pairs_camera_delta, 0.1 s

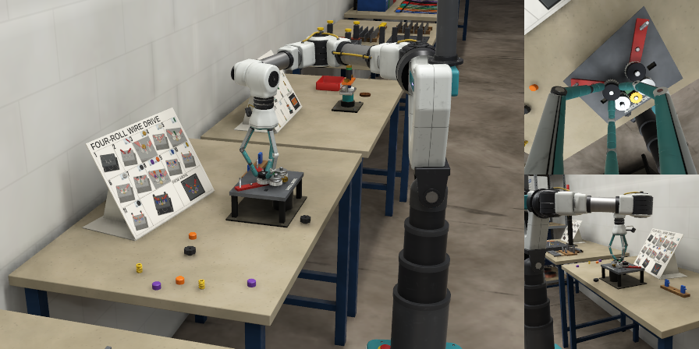R 5 -5 2297, 0 94 35, 100 -2 6, 31, tips 0 -22 199, 19 11 199, -19 11 199. Base. Camera 927, -1 -94 -35

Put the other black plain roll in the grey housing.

position x=+0 y=+5 z=+2 grip=-15 thumb thumb_x=+0 thumb_y=+10 thumb_z=-3 index index_x=-12 index_y=-6 index_z=-4 middle middle_x=+13 middle_y=-9 middle_z=-5 | base forward=+0 left=+0 turn_left=+0.0
